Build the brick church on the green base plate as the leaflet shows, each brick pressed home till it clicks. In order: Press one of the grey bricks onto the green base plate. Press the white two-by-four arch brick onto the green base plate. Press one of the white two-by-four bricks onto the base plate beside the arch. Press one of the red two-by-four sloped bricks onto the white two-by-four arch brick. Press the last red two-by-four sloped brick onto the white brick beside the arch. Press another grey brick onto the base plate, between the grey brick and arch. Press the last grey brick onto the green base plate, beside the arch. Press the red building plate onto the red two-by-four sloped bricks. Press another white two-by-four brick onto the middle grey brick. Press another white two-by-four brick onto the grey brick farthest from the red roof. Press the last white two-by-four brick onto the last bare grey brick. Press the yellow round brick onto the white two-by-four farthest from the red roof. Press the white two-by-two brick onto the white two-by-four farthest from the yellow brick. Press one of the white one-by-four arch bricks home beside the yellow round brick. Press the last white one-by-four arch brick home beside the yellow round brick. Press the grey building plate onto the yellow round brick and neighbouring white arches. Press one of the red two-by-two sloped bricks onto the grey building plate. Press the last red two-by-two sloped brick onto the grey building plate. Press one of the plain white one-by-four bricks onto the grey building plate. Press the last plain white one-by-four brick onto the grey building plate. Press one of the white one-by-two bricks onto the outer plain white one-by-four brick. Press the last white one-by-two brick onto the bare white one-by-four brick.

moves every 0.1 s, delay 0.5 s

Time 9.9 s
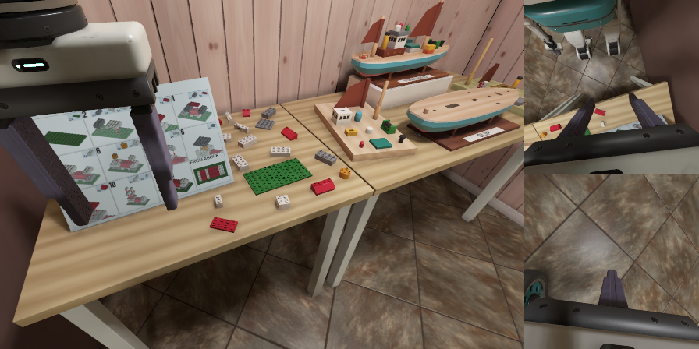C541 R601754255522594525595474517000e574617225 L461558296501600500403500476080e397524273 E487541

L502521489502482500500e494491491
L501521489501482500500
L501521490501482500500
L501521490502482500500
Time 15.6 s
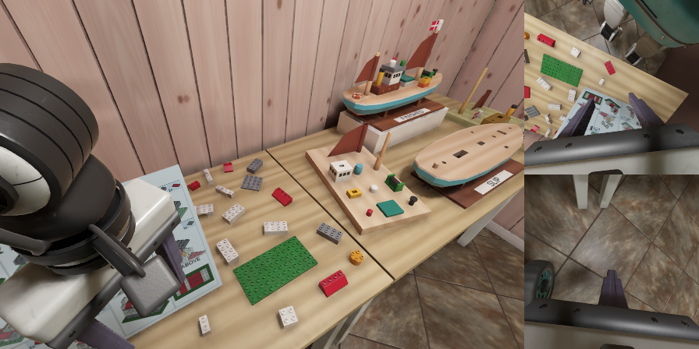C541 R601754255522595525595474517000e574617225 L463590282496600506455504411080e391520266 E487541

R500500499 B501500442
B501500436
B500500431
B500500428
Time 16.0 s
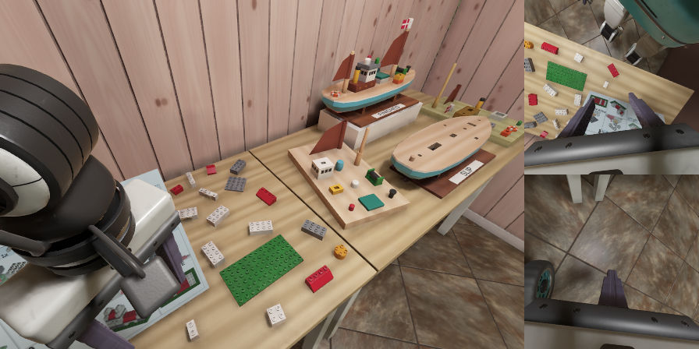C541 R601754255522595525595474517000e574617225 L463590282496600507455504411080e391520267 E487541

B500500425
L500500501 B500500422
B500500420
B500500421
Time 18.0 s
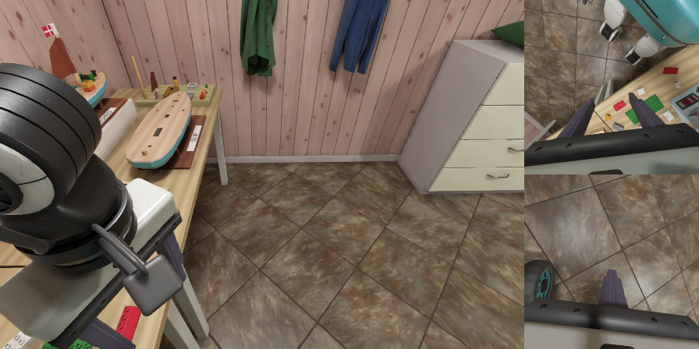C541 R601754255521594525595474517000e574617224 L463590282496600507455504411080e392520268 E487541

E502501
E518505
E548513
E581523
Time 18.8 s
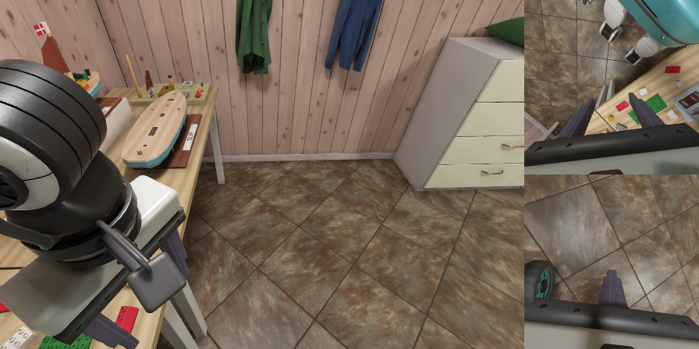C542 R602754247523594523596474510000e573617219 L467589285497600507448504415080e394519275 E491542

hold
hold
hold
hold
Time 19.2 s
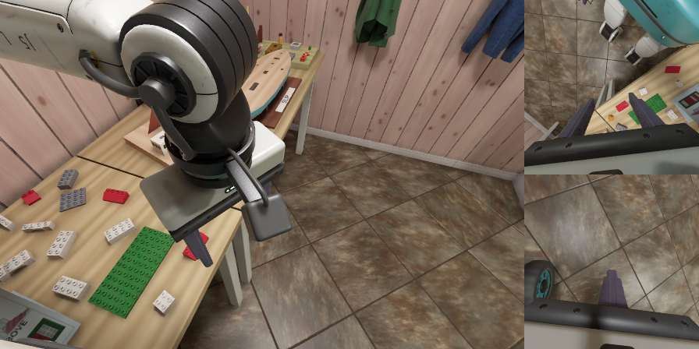C550 R600751200531594510591474466000e561614188 L494587293500600508416504446080e425517317 E517550

hold
hold
hold
L497501503500498500468
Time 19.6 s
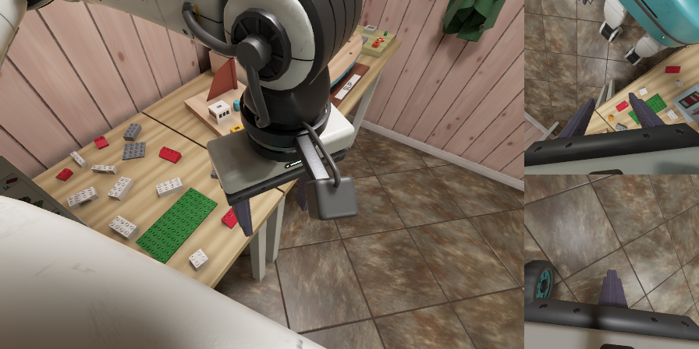C552 R594750187532594506585474454000e555614180 L503586294501600508409504458080e437516326 E525552

L492503507500495500500
L486507514501491499500
L481509519501487498500
L476510523501484498500
L473512526502482499500
L472513527502482499500
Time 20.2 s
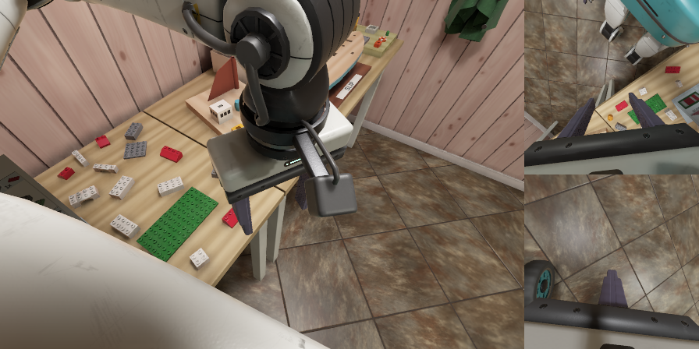C552 R594750186532594506585474454000e554614180 L501586295501600508411504455080e435517326 E525552

L472512528502482498500
L473511528502482498500e463510486
L473512527501482498500e466509485
L473511527502481498500
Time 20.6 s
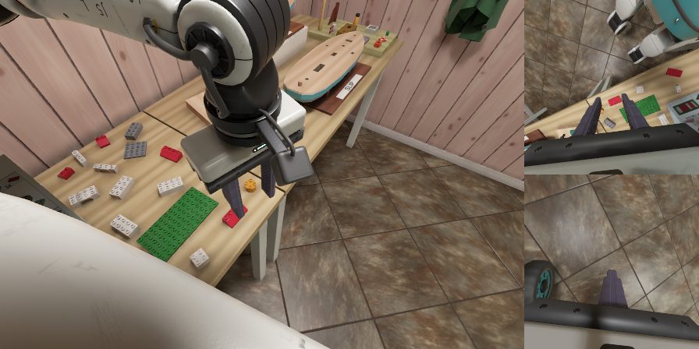C552 R594750187532594506585474454000e554614180 L491591305501599510424508435048e420522325 E525552

L472511527502481498500
L472510527502482497500
L473510528502482497500
L473510528502482498500
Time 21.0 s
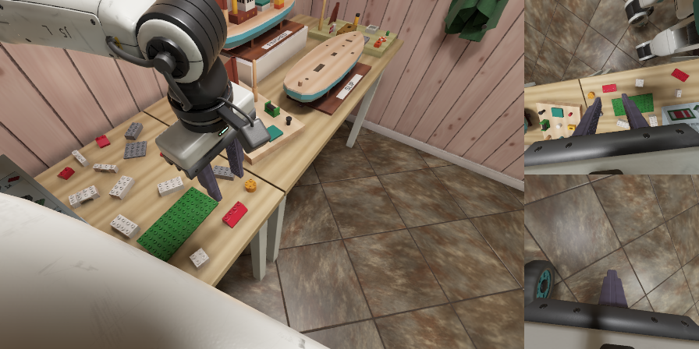C552 R594750187532594506585474454000e554614180 L479597318502599512445511417048e403527319 E525552

L473510527501482498500
L473510527501482497500
L473509528502482496500
L472509527502482497500
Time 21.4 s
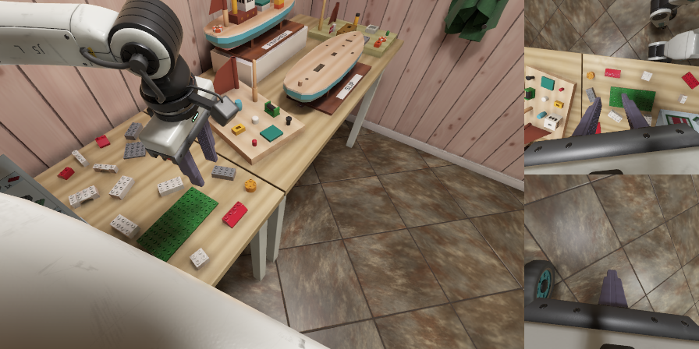C552 R594750187532594506585474454000e554614180 L468601328502599515469515406048e393531313 E525552

L472509527502482497500
L473509527502482496500
L473509528502482496500
L473510528502482497500
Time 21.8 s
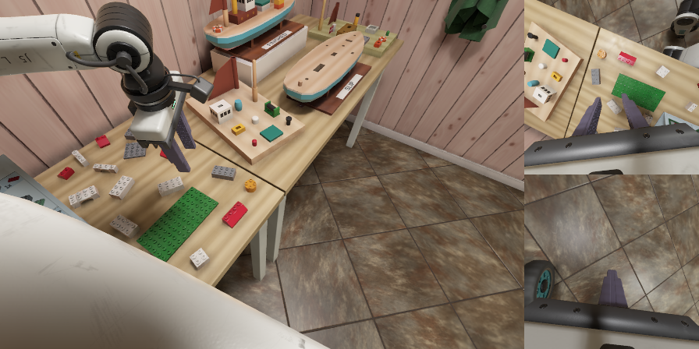C552 R594750186532594506585474454000e554614180 L454606342502599517500517401048e383536303 E525552

L473510527502482497500
L473510527502482496500
L473511527502482495500
L473512527501482496500
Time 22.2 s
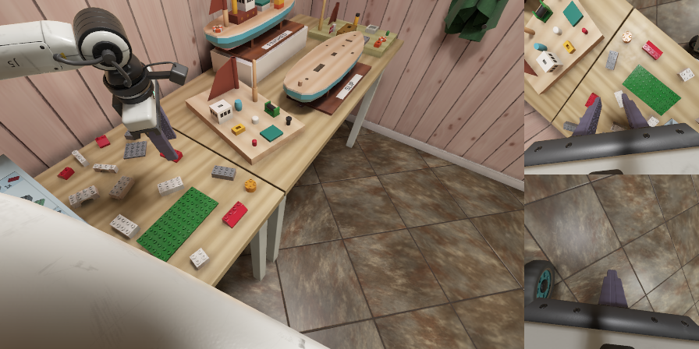C552 R594750187532594506585474454000e554614180 L443610353503598520526518405048e379538299 E525552

L472512527501482496500
L473512528502483495500
L473513528502483495500e504498505
L473514528502482496500
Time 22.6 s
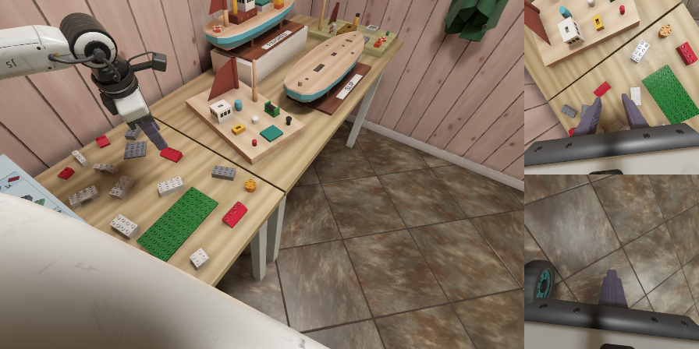C552 R594750187532594506585474454000e554614180 L429615367503597523555518419048e377539297 E525552

L473514528502482496500
L472517526501482495500
L472516527502482495500
L473516528502483495500
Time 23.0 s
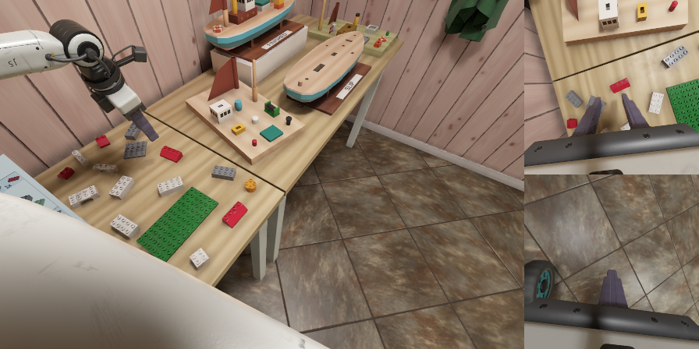C552 R594750187532594506585474454000e554614180 L417621379503597525576513437048e379539299 E525552

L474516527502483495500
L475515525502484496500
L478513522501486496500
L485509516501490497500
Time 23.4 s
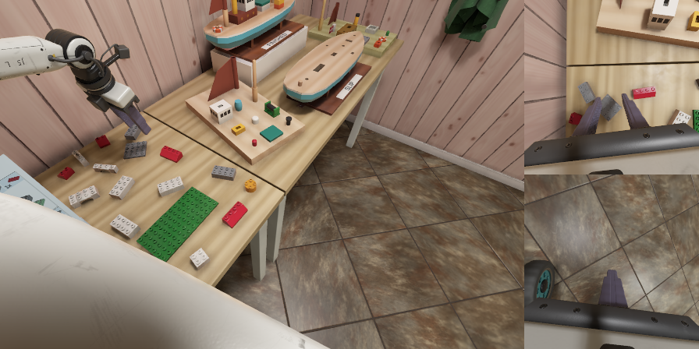C552 R594750186532594506585474454000e554614180 L406627390503596527590509458048e382540302 E525552

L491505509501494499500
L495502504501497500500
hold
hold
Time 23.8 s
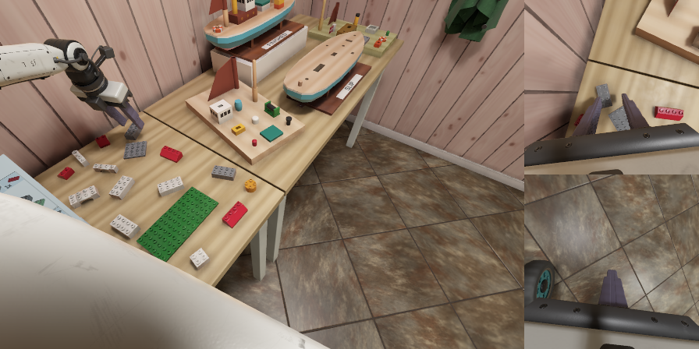C552 R594750187532594506585474454000e554614180 L394635403504595530599501485048e392546312 E525552

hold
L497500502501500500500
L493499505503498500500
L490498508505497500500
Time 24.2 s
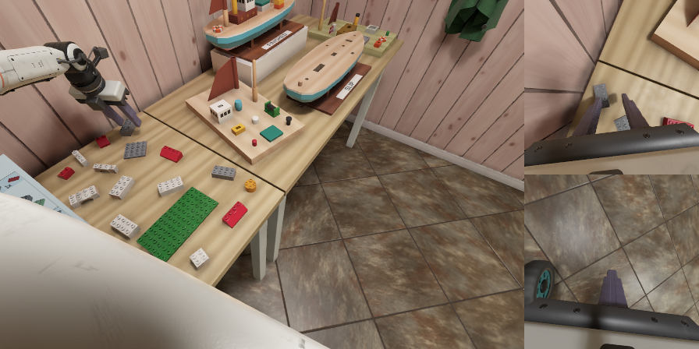C552 R594750187532594506585474454000e554614180 L391636405503595531600500490048e394548313 E525552

L487498509506496500500
L488500507505497499500
L492501505504498499500
L496501503
hold
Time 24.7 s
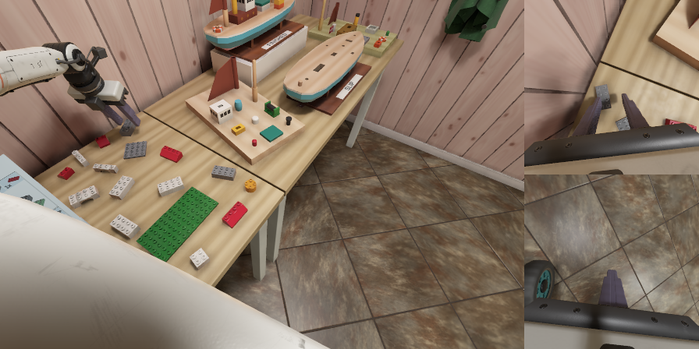C552 R594750186532594506585474454000e554614180 L389636407502594534600500492048e394548313 E525552

hold
hold
hold
L501507501
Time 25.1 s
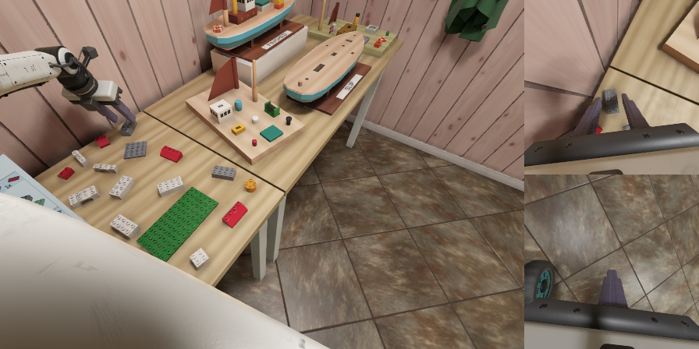C552 R594750186532594506585474454000e554614180 L385636409502592540600500496048e393549312 E525552

L501515501
L500518500
L499515499500500500460
L500509500500500501460
L500504501500500500460
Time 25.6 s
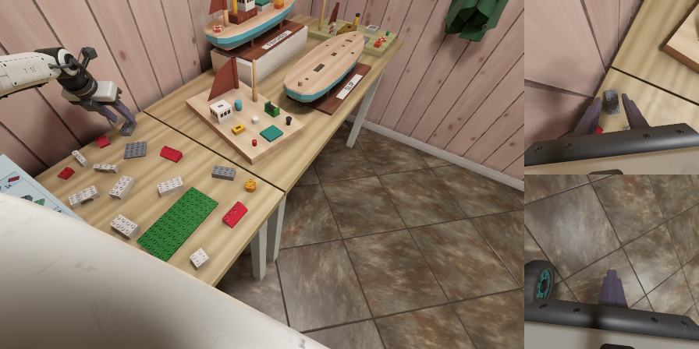C552 R594750187532594506585474454000e554614180 L385637410502591540600500496048e393550313 E525552

L500501500500500500460
L500500499500500500490
L500500500500500500490
L500500500500500500490
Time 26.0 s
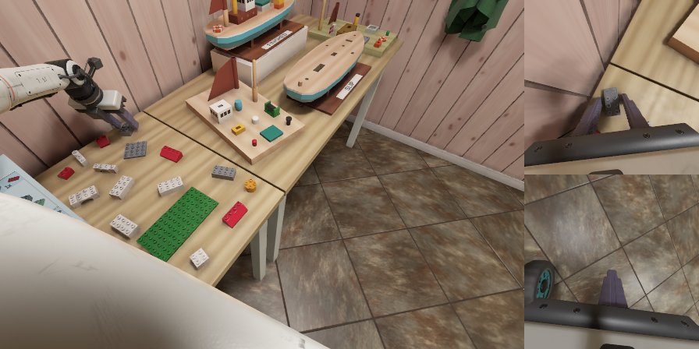C552 R594750187532594506585474454000e554614180 L385643410501591540600500496045e396553314 E525552

hold
hold
hold
hold
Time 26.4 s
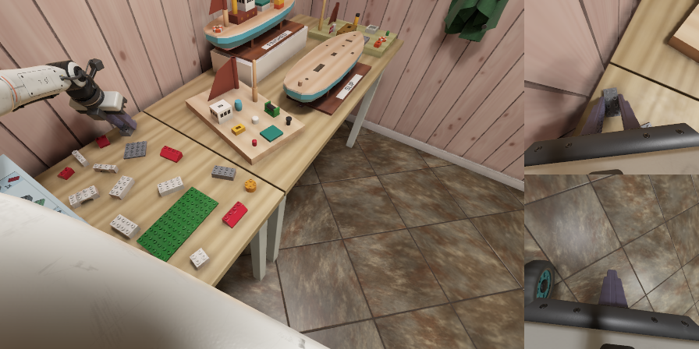C552 R594750187532594506585474454000e554614180 L385643410501591540600500496030e396553314 E525552

hold
L500495500
L500487500
L502476498500499500500
L508468496499497500500
L522472489497493500500e485475491
L536483481496488501500
L543492477496486501500
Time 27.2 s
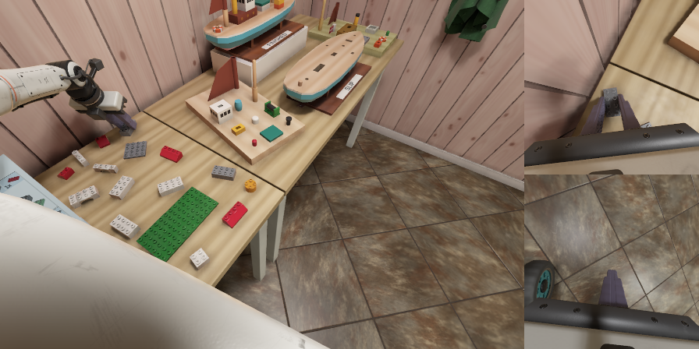C552 R594750186532594506585474454000e554614180 L385642410502591540600500496030e395552313 E525552

L546497477496485500500
L546499478497484499500
L547498479498483499500
L547498478499483499500
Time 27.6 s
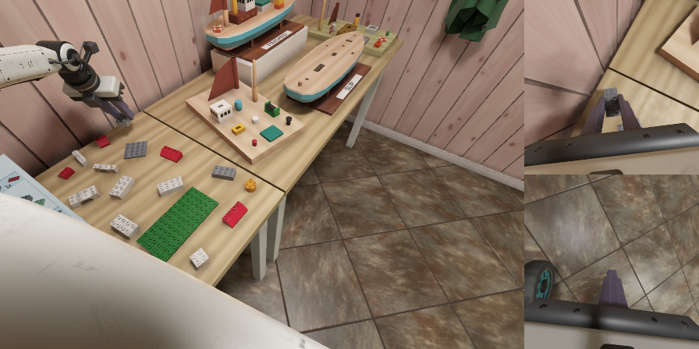C552 R594750187532594506585474454000e554614180 L392630406498592538600501504030e388542309 E525552

L547498479499483499500e517494514
L547498479500482499500
L546498478501482499500
L545499476501483499500
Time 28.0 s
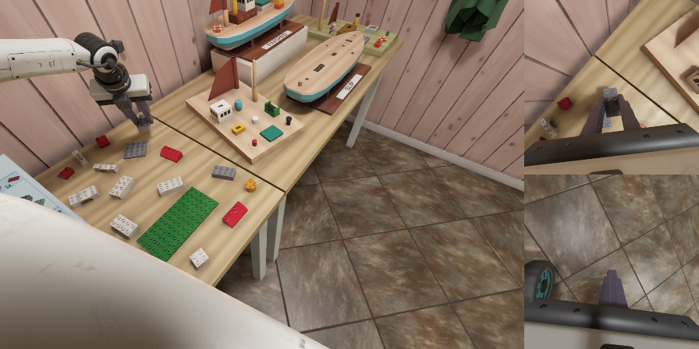C552 R594750186532594506585474454000e554614180 L412628396489594533596502527030e390540311 E525552

L543500473502483500500
L537503467502484500500
L530506461501485500500e518500509
L521509456501487501500e513501506
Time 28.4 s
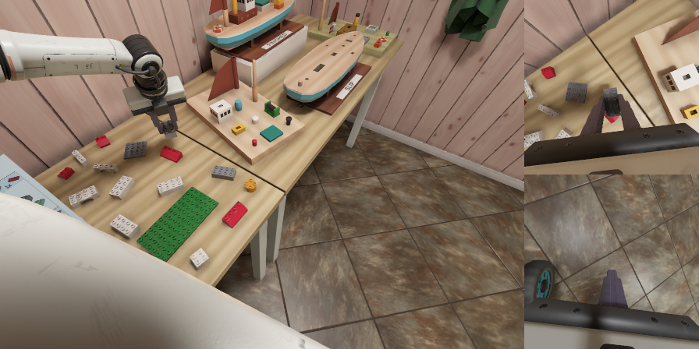C552 R594750186532594506585474454000e554614180 L433627387482594529586501552030e398538317 E525552

L512512452501490501500e507504503
L503515450500492501500
L497516451499494502500
L495515456499496502500
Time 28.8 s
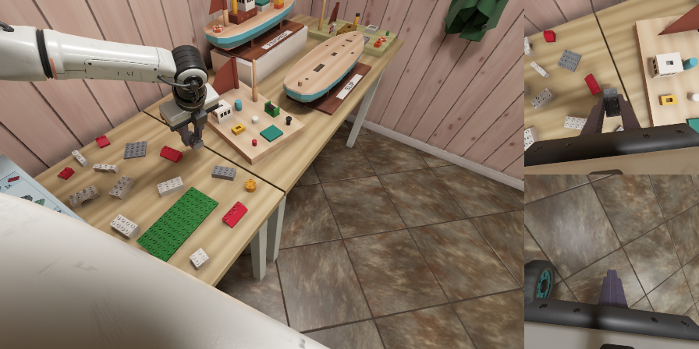C552 R594750187532594506585474454000e554614180 L451628373475593527570498571030e407538322 E525552

L496512462500496501500
L497508473
L498506484499498501500
L499503493499499501500
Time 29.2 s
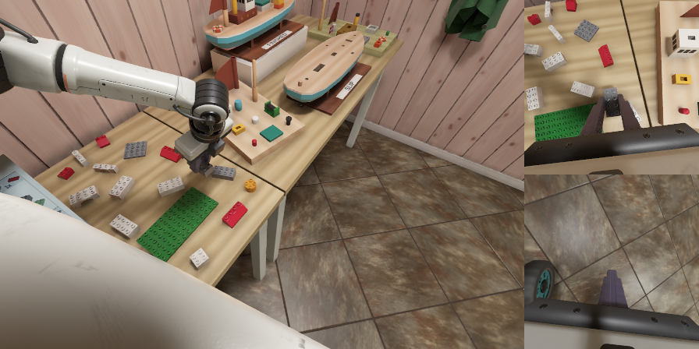C552 R594750187532594506585474454000e554614180 L455633352469592524559499580030e409541323 E525552

hold
hold
L500504500e502498501
L500508501
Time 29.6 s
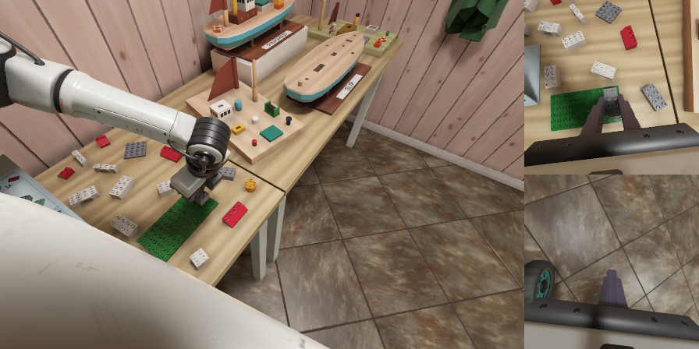C552 R594750187532594506585474454000e554614180 L454638337467592523556499583030e409544322 E525552

L500509501
L500509500500500499500
L499509501
L499512501
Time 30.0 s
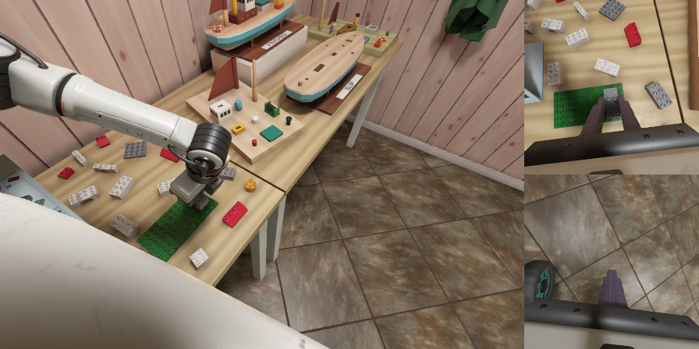C552 R594750187532594506585474454000e554614180 L454639336466591522555500583030e409544323 E525552

L499510501499500499500
L499510500499500499510
L499506500
L500503499
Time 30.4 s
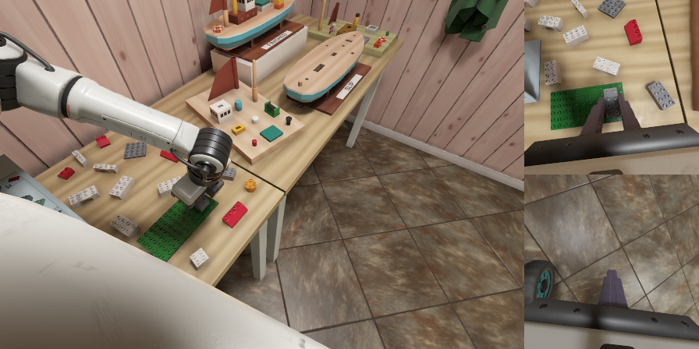C552 R594750187532594506585474454000e554614180 L454642336466591523555500583030e410545323 E525552

L500502499500500500500
hold
hold
hold
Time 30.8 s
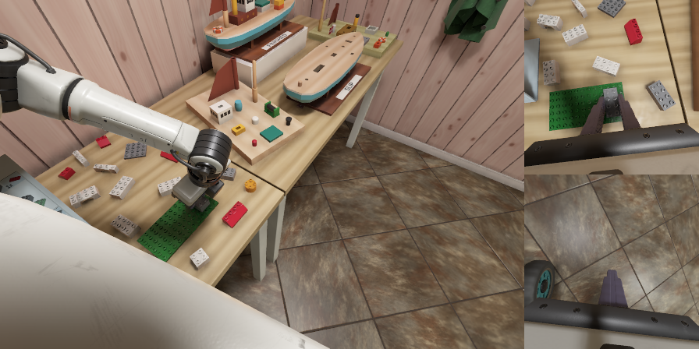C552 R594751187532594506585474454000e554614180 L453642337466591523555500583030e410545323 E525552

hold
L500494500
L499487500
L492477501499501499500
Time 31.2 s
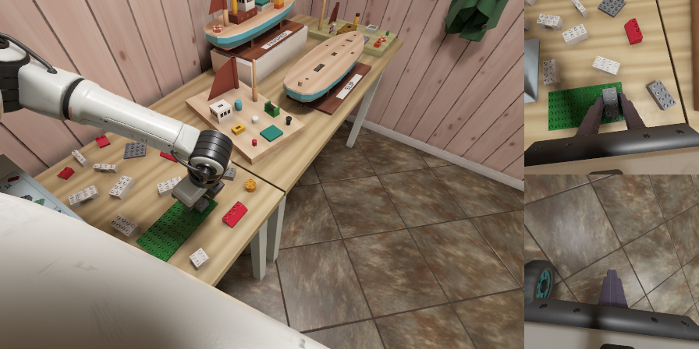C552 R594750187532594506585474454000e554614180 L454642336466591523555500583040e410545323 E525552

L482471502497502498539
L467481504495504497500
L454496505493506496500
L448504507492508495500
L448507509491509494500
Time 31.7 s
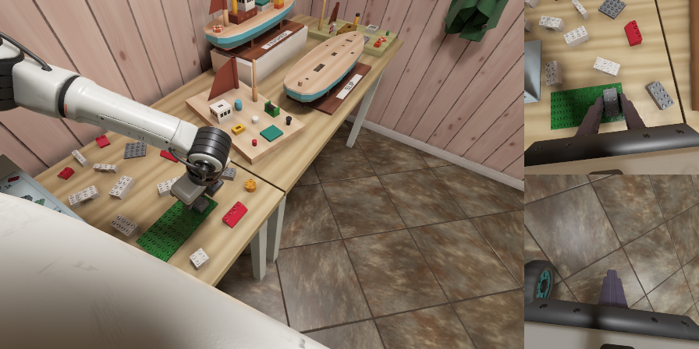C552 R594750186532594506585474454000e554614180 L453638336467591523555500583040e406543321 E525552

L450508510491510492500
L451507511492511491500
L449506509493511491500
L448505506494510492500
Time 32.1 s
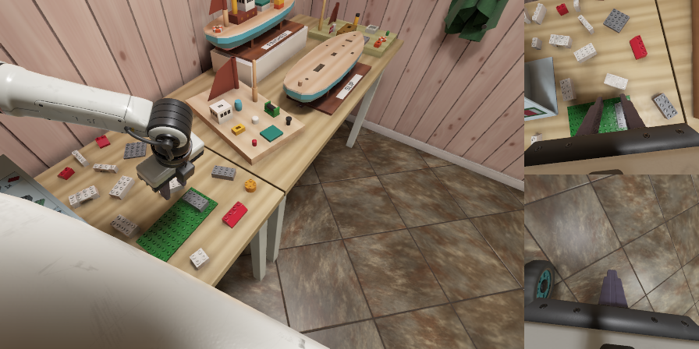C552 R594750187532594506585474454000e554614180 L440632338472594518560503580040e390540311 E525552

L448504500495508493500e487505471
L449502495497506495500
L453501492499504497500
L458500491499502498500
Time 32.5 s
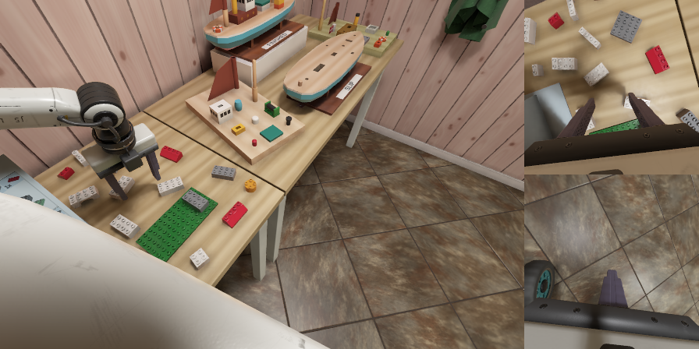C552 R594750187532594506585474454000e554614180 L414635343488599507573505568079e372541287 E525552

L470500493
L482500495
L492500498500500500500
hold
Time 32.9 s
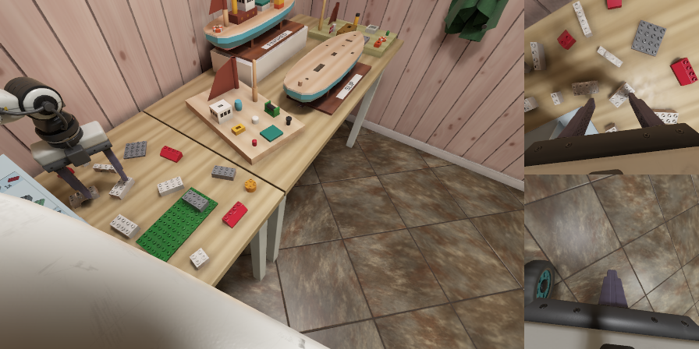C552 R594750187532594506585474454000e554614180 L391636342498600501580501560079e367543274 E525552

hold
hold
L500507501
L499515501
